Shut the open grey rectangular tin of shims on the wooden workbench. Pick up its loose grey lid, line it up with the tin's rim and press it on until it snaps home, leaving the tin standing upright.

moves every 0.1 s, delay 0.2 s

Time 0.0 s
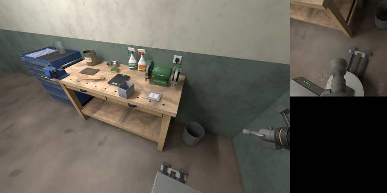C541 R606601310475575562597518517040e547539237

hold
R500498500
R500493500e500492500
R500485500e500484500
R500479500e500480500
R500475500e499480499
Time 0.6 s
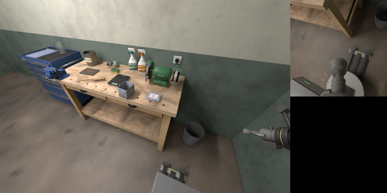C541 R606601310475575562597518517040e546540237

R500476500e499480499
R500479500e500480500
R500481500e500480500
R500481500e500480500
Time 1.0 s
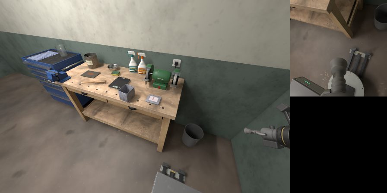C541 R606599310475575562597518517040e546540236

R500480500e500480500
R500480500e500480500
R500481500e500480500
R500481500e500480500
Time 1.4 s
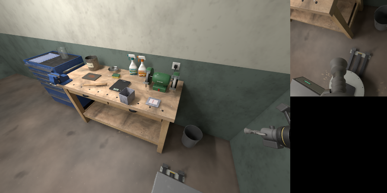C541 R606599309475575562597518517040e546540236

R500484500e501480501
R500490500e502483502
hold
hold
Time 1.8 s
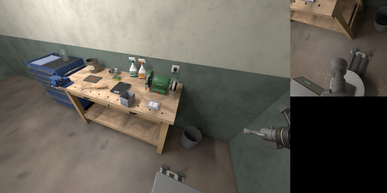C541 R606601310475575562597518517040e546540236

hold
hold
hold
R499497511501501496500
R498495522501503492500
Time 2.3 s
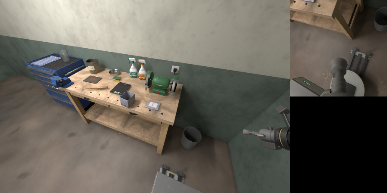C541 R606601309475575562597518517040e547539237

R498495530502505488500
R498494535503506485500
R498493535503506483500
R498494534503507483500
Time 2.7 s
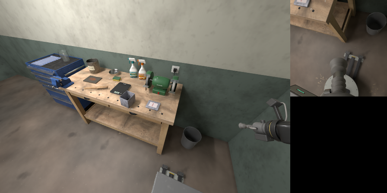C541 R606600318486576564599507513040e545539236

R498494533504507483500
R498494533504506483500
R498494533504506484500
R498493533504506485500
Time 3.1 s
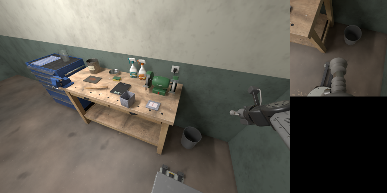C541 R605598332509574567599484505040e544539236

R498494528503505488500
R499496521502503492500
R500498512
R500499504501500499500
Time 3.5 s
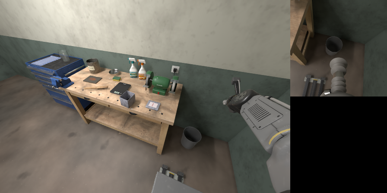C541 R604594347533564569591460494040e544538241

hold
hold
hold
B503500506
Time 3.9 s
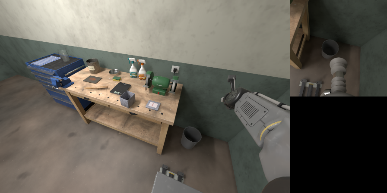C541 R604594351535562570590457493040e544538243

B509500516
B517500527
B523500537
B529499546
